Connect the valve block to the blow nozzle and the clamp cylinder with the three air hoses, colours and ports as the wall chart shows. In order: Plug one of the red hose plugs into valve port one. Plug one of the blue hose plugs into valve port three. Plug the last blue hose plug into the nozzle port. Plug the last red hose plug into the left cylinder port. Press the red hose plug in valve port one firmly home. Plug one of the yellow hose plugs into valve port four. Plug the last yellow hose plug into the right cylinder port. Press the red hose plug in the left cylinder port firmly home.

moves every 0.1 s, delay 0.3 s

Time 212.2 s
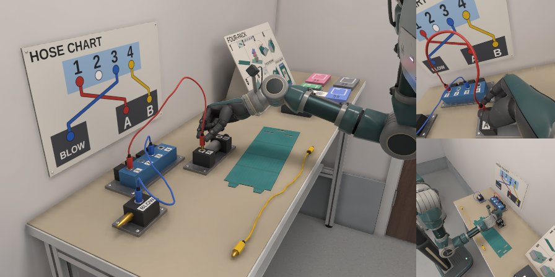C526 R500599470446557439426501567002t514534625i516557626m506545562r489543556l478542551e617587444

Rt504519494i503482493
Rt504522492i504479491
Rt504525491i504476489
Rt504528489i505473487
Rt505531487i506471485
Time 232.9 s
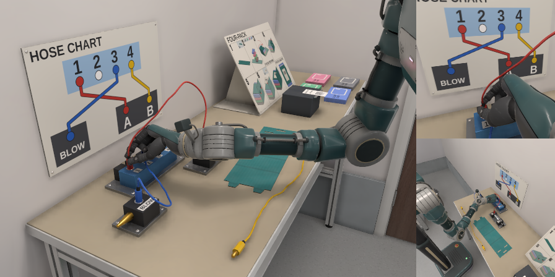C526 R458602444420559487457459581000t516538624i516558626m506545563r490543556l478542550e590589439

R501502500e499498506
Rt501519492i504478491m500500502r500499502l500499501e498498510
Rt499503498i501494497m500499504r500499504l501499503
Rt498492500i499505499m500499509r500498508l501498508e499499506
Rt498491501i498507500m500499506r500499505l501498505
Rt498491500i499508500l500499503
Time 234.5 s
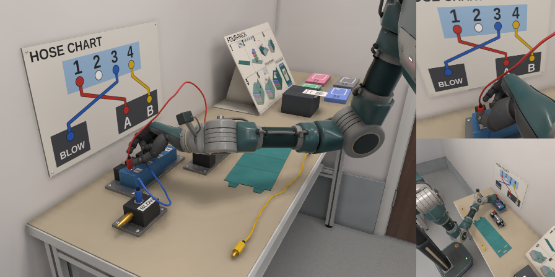C526 R461600445422560483456466583013t515527624i515567625m507543574r490541566l478539559e590587447

hold
hold
hold
hold
hold
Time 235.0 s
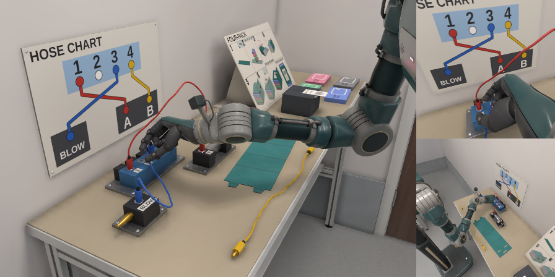C526 R468597442425563478454476586014t515526624i515567625m506543574r490540566l479539560e596587449

hold
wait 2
B493499500
B479496500
B463492501
B453490501
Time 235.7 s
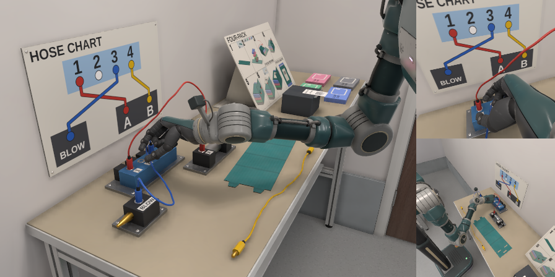C526 R468597442425563478454476586014t515526624i515567625m506543574r490540566l479539560e596587449

B452490501
B461492501
R496502499 B477495501
hold
hold
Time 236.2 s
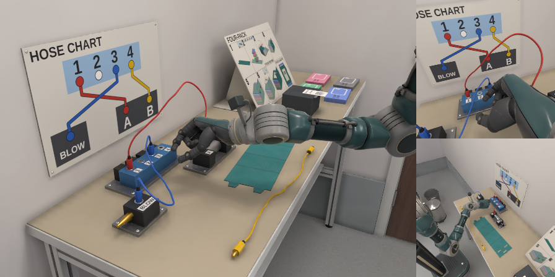C526 R490596440425562478454476586014t515526624i515567625m506543574r490540566l479539560e615587448

hold
hold
hold
hold
hold
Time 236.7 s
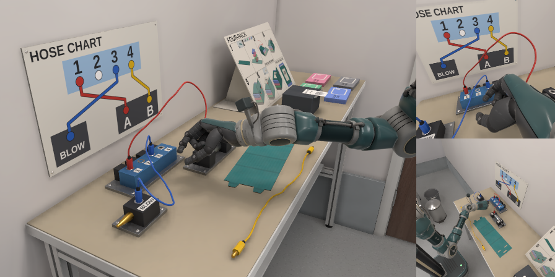C526 R491597440426563477454476585014t515526624i515567625m506543574r490540566l479539560e619587447

hold
hold
hold
R511491503502499495500t500499500i500501500
R521483508504499490500
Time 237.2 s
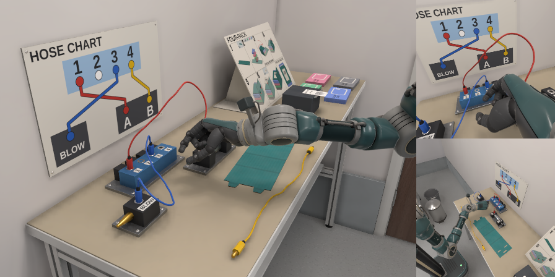C526 R492597440425563478454476586014t515526624i515567625m506543574r490540566l479539560e620587447

R529484511505498487500
R532491511506497485500
R532496511506497484500e509489528
R529498510506497485500e507489526
R527499509507497485500e505489522
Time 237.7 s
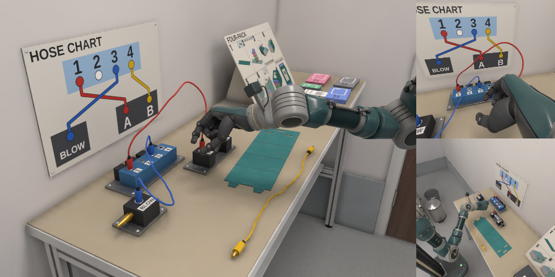C526 R501592444435574480449478583015t515525624i516568625m506543574r490540566l479539560e622585454

R526500509507497485500
R525500509507497486500
R525501509508497486500
R524502508508496486500
R523502508508496486500
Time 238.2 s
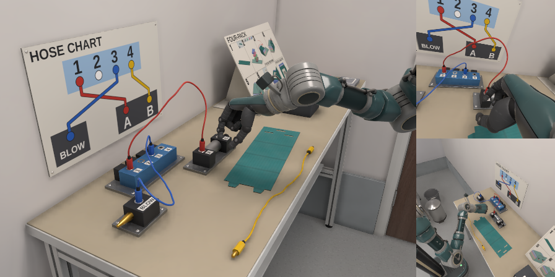C526 R516593450458590487439483578015t515525624i516568625m506543574r490540566l479539560e626580466

R523502508508496486500
R523502508509496487500
R523503507509496487500
R523504507509496487500e502490514
R522504507509496488500
